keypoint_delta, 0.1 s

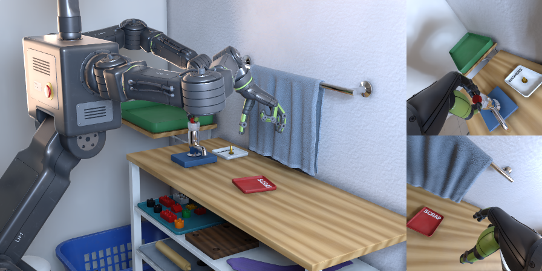R 159 456 1654, -1 100 1, 97 1 26, 92, tips 15 -7 124, 24 101 125, 6 101 125, -10 40 66, -21 39 60. L -32 523 2040, 0 100 1, 35 1 -94, 16, tips 15 -28 124, 24 -58 126, 6 -60 125, -10 -43 56, -22 -41 51. Base. Camera 681, 0 28 96, 100 0 0

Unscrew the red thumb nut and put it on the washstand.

R500500500t500500500i500500500m500500500r500500500l501500500 L500499498494500513504500486t500495499i499504499m500504498r500501500l500500500 B500500500
